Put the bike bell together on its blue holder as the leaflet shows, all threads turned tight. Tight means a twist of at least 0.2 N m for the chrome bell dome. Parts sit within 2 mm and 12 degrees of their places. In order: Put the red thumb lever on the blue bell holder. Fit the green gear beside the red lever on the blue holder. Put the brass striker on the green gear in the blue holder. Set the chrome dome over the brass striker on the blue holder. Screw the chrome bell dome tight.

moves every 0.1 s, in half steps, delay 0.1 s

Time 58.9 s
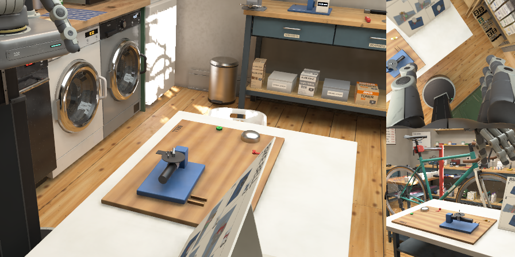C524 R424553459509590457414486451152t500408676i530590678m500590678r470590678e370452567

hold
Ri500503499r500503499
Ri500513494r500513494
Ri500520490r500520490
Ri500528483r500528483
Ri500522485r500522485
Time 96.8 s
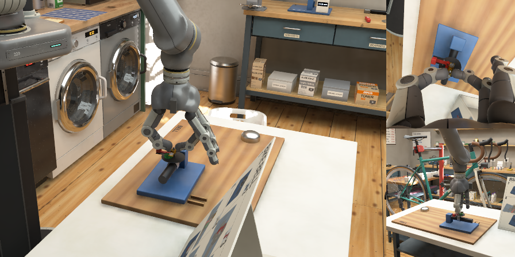C524 R493627501500600500600500496005t500483658i530599675m500512661r470597676e433486531

Rt500497500m500503500
Rt500495500i500502499m500506500r500502499
Rt500497500i500513492r500514492
Ri500514491r500517490
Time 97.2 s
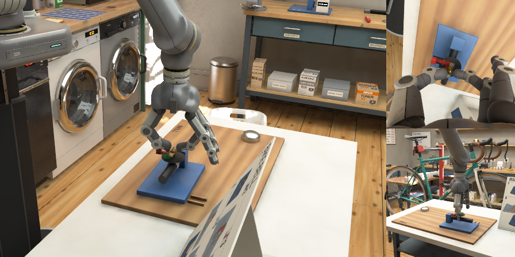C524 R493627501500600500600500496012t500480658i530600675m500516661r470598675e433486531

Ri500514491r500516490
Ri500513490r500513491
Ri500511491r500509492
R500496500i500505495
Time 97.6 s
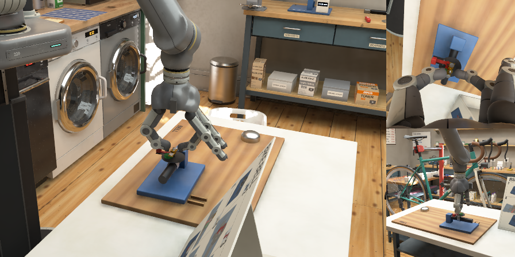C524 R493627501500600500600500496016t500479658i530618663m500518661r470618663e433486531

R500486500i500508493r500505496
R506476507499494497500i500508493r500507494
R520470520500480491500i500505496
R537476539497460483500i500502498
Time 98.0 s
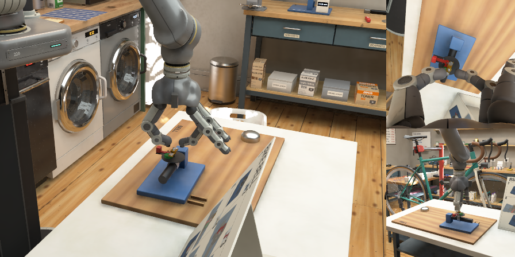C524 R494624502502600499600498500016t500479658i530624658m500518661r470621660e431484532

R557486559494438475500
R568496577490426469500i500501499
R570500582484424468500
R568502588479424469500
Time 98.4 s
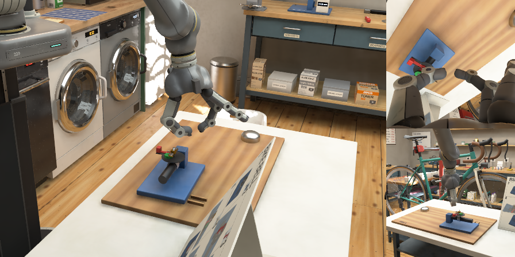C524 R508621516522598499586481547016t500479658i530624657m500518661r470624658e428481532

R565504593476424471500
R562508596472426474500
R556510598470430475500
R548510597468436479500
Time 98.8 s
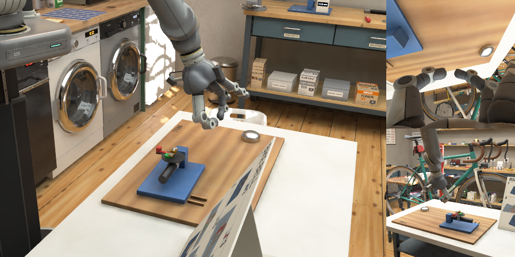C524 R524623539544590499534484593016t500479658i530625657m500518661r470624658e434482542

R542510592468442483500
R539508584469448486500e534510599
R534508575471454491500e526512587
R527510567473458496500e520514577
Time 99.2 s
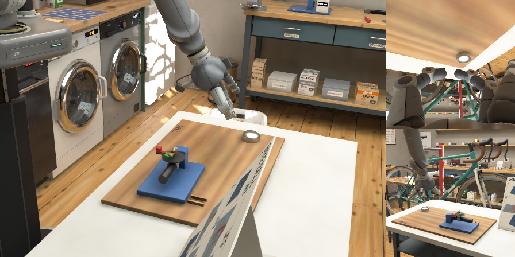C524 R533625558553585499493506600016t500479658i530625657m500518661r470624658e441484562

R519510555480468500500e515514559
R512508536487480500500e509510539
R507504519494490499500e505506522
R501502507498496499500e502504510
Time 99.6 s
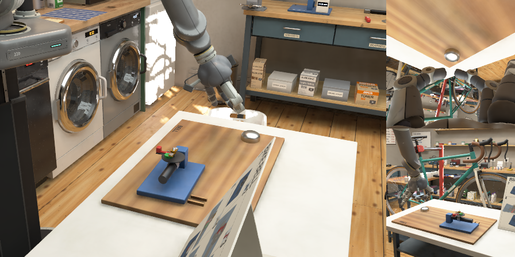C524 R536626567553585499475517595016t500479658i530625657m500518661r470624658e443486571

Re500502504
hold
hold
hold
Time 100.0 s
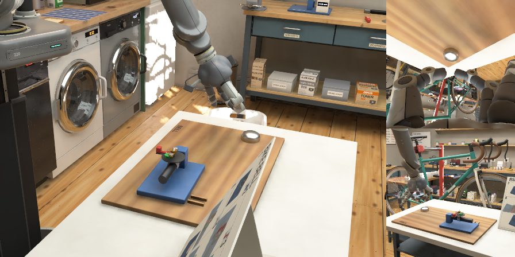C524 R536626567554584499474517595016t500479658i530625657m500518661r470624658e443487572

Rt500495506m500506505
R500500500t500475518m500525516
Rt500452521m500552520
Rt500437512m500560512
Rt500450502m500542502
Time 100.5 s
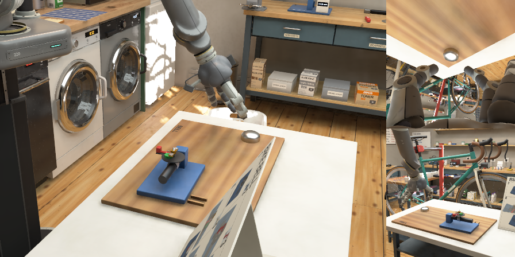C524 R536627567553584499475517595082t500449678i530625657m500554681r470624658e443487572

Rm500525496
Rt500487496
hold
Rt500500499m500498500
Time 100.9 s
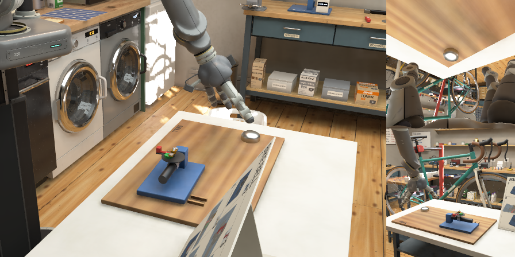C524 R536627567553584499475517595152t500409676i530625657m500590678r470624658e443487572

R504502500500500504500t500509499m500489500
R509502500499500511500t500511500m500488500
R516502499501500518500t500511499m500490499
R522502499500500524500t500509499m500490499e516524430
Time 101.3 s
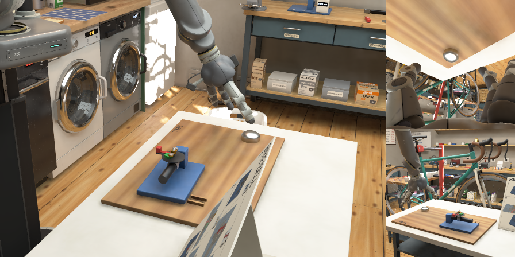C524 R538627567547588499473515595134t500419676i530625657m500577678r470624658e445488565

R528502497500500529500t500507500m500489500e522536442
R526508501502500529500t500506500m500488500e530548454
R524512500502500529500t500506500m500487500e534558469
R523516497501500531500t500507500m500488500e537566486
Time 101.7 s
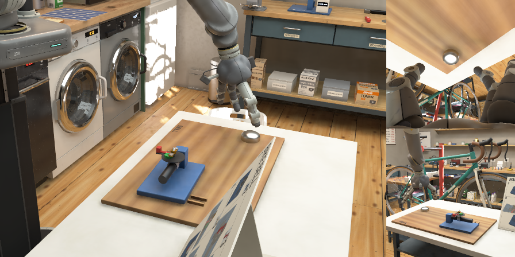C524 R543629567526597500471508595112t500427676i530625657m500563678r470624658e451498555

R522522499499500530500t500508500m500488500e540574499
R519528502500500529500t500509499m500488500
R513536501500502524500t500509500m500488500
R509542500501502518500t500509500m500495500
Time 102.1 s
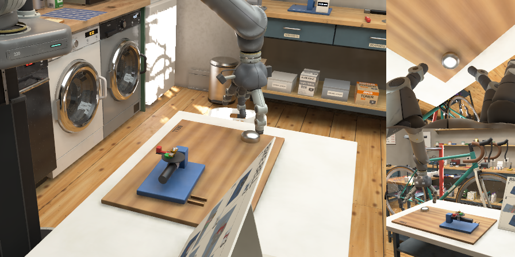C524 R547635567505600500470501595089t500436676i530625657m500549678r470624658e460516555

R504540500499500511500t500510500m500496500
R501534498t500510500m500498500
R500524500t500510500
R500516500t500510500
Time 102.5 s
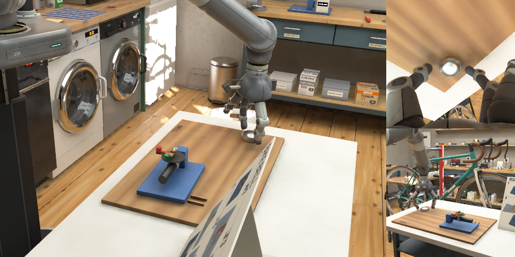C524 R548643567500600500470500595075t500447676i530625657m500545678r470624658e463525557

R500512500t500501500i500498501m500494500r500499500
R500506500t500501500i500500499m500499500r500501499
Rt500502500i500501500m500498500r500501499
Rt500504500m500502500r500505496
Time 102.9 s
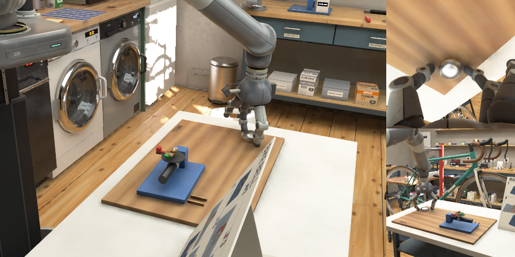C524 R548644567500600500470500595069t500450676i530623658m500542678r470621660e463526557

hold
Rr500502498
hold
hold
R501500503
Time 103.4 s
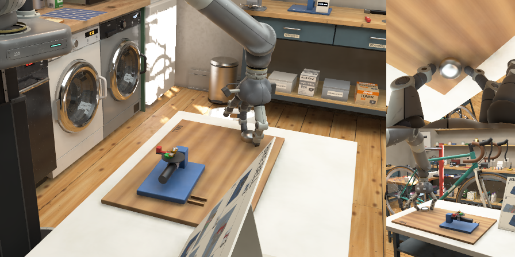C524 R548644567500600500470500595067t500453676i530625657m500544678r470625657e463526557

R503500503
hold
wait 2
Rt500509500m500492500
Rt500502500m500497500
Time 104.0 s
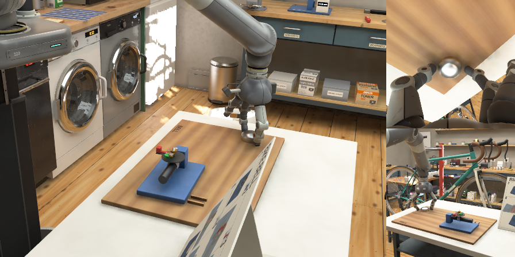C524 R548644567500600500470500595066t500454676i530625657m500544678r470625657e463526557

Rt500506499i500496503m500491499r500496503
Rt500506500i500501500m500495500r500500499
Rt500505500m500495500r500501499
Rt500502500i500501499
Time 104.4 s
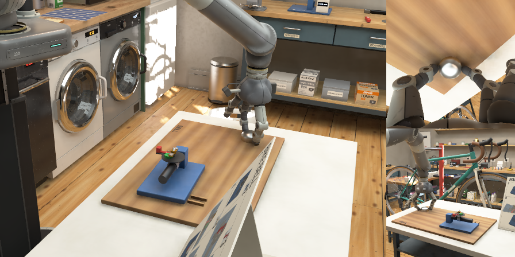C524 R548644567500600500470500595054t500459676i530624657m500537678r470623658e463526557

Rt500506499i500495504m500489498r500498502
Rt500511497i500493506m500481495r500493506
R500496500t500512497i500492506m500480495r500493506
R500490500t500514497i500492506m500479495r500492506
